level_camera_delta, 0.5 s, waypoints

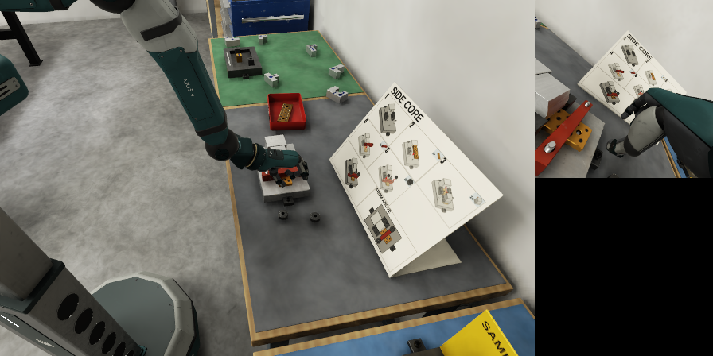R 69 621 592, 33 94 6, 94 -33 9, 29, tips 15 17 125, 15 78 126, 6 44 75. Base. Camera 710, 0 72 69, 100 0 0

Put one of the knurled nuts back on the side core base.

R522503436499510463487t500502500i500496500m500500500
